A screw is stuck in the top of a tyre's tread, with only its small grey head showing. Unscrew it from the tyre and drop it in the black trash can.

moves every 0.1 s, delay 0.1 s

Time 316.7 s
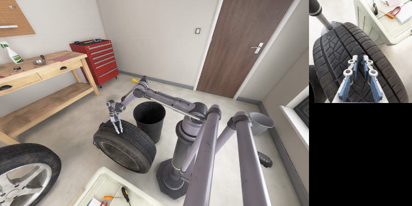C539 R427677376523586454414496449014

R500500501
R499501501
R499503500
hold
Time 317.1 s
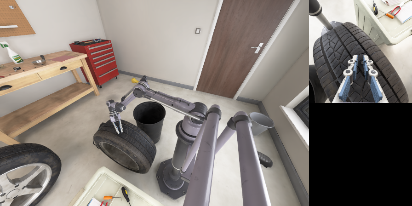C539 R427677376523586454414496449014

hold
hold
R500501500
R500500500
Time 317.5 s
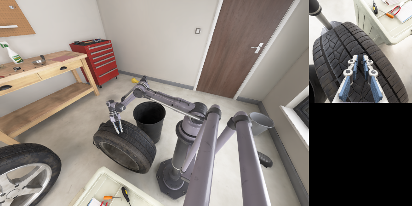C539 R427678376523586454414496449014

hold
R500502500
hold
hold
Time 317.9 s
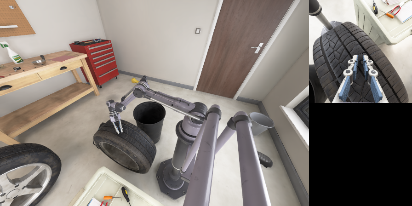C539 R427678377523586454414496449014

R500501500
R500500500
R500501500
R500502500
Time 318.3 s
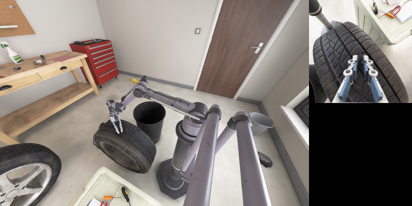C539 R427678377523586455414496449014

hold
hold
R500501500
R500500501
hold
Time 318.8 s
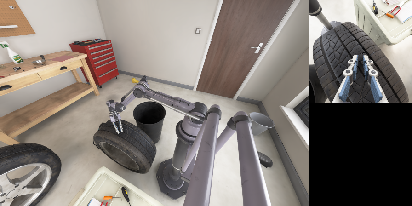C539 R427678377523586454414496449014

R499502500
hold
hold
hold
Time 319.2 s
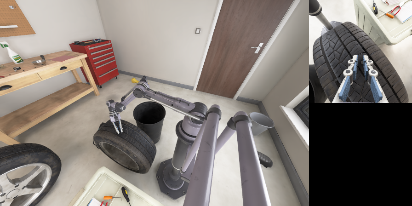C539 R426678377523586454414496449014

R500501501
R500500501
hold
R499502501
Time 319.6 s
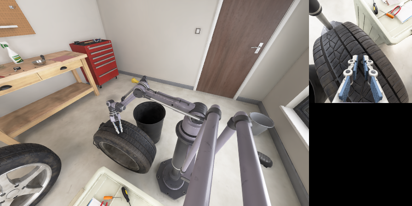C539 R427677377523586454414496449014

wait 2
R499501501
R499500501
R499501501
R499502501
hold
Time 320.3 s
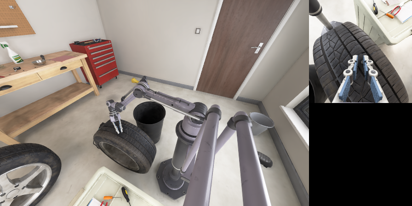C539 R426677377523586454414496449014

hold
R500502500
R500502499
R500501499
R500500500500501500500
R500499500498505500500
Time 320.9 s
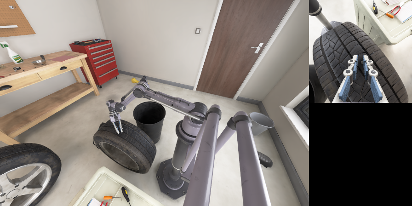C539 R426678377523586454414496449014

R500499500497510499500
R500499500496512499500
R501500500496512499500
R501500500496512500500
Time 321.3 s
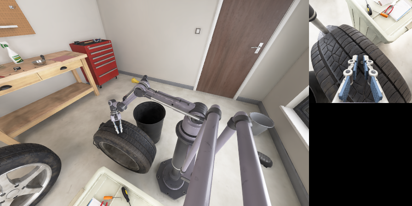C539 R426677376518584448408495460014

R500500500495513500500
R501500500495513500500
R501501500496511500500
R500501500498507500500
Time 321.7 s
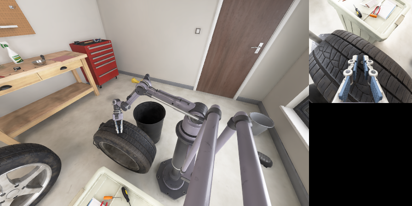C539 R427677377509580441403493477014

R500500501499502500500
hold
hold
hold
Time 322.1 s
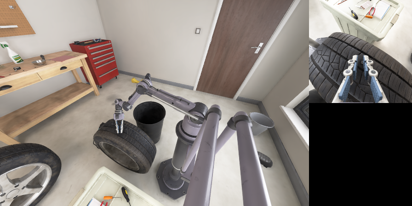C539 R427677377504578438401493485014

hold
R500502500
R499503500
hold
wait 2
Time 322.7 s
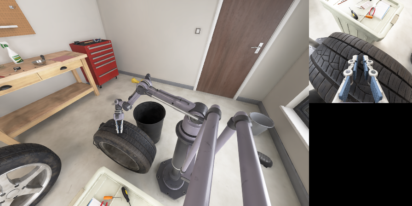C539 R427678377504578438401493484014

R500501500
R500500500
R500501500
R499503500
hold
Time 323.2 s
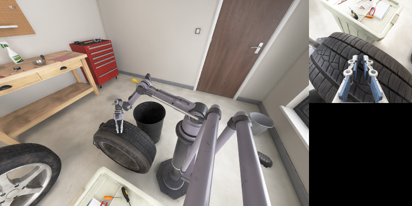C539 R427677377504578438401493485014

R500503500
hold
hold
R500501500
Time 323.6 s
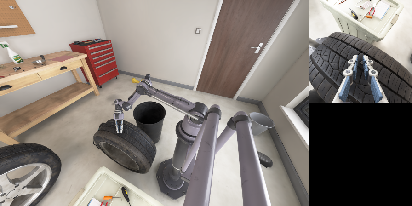C539 R427678377504578438401493484014

hold
hold
R499503500
hold
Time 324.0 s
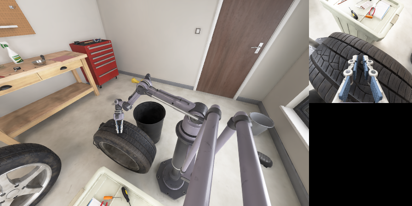C539 R427677377504578438401493485014

R500503500
hold
hold
R500501500
